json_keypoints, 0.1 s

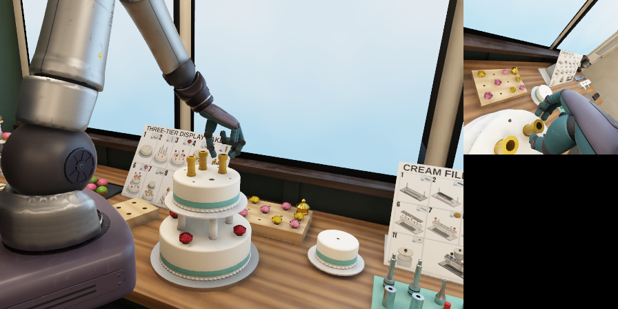R 491 193 1100, 0 1 -100, 90 -43 0, 31, tips 15 24 124, 24 70 125, 6 70 125, -10 41 64, -22 40 57. Base. Camera -14 -501 1343, 59 76 -28, 80 -60 4
{"arm": {"points": [490.5, 192.0, 1220.4, 467.6, 203.5, 1100.4, 513.9, 181.6, 1100.4], "thumb": [15.1, 23.6, 124.0], "index": [23.5, 69.7, 125.1], "middle": [6.0, 70.0, 125.1], "ring": [-10.0, 41.2, 63.6], "little": [-21.9, 39.9, 56.6]}, "base": [0.0, 0.0, 0.000]}

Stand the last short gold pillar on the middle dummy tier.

{"arm": {"points": [478.8, 205.4, 1247.5, 454.3, 218.1, 1127.5, 503.8, 193.7, 1127.5], "thumb": [15.0, 21.7, 124.0], "index": [23.5, 72.6, 125.1], "middle": [6.0, 72.0, 125.1], "ring": [-9.9, 40.6, 65.1], "little": [-21.6, 39.8, 57.2]}, "base": [-0.1, 0.1, 0.000]}
